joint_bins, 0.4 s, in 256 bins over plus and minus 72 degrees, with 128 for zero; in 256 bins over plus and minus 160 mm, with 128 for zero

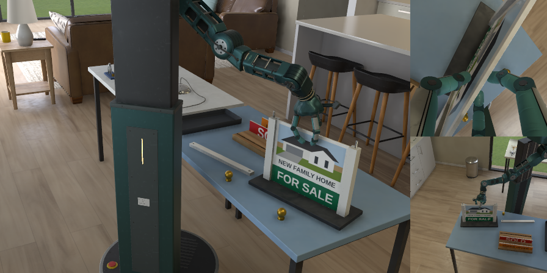R joints 110 47 36 40 -69 88, -70 -572 244, -10 -16 -98, -84 54 0, 30, tips 0 -23 152, 20 12 152, -20 11 152. Torso joints 825. Base. Camera -1541 -537 890, 89 20 -41, 24 -97 3

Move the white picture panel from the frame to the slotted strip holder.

128 128 128 128 128 128 39 128 132 128 125 127 128 131 126 128 128 128 128 128
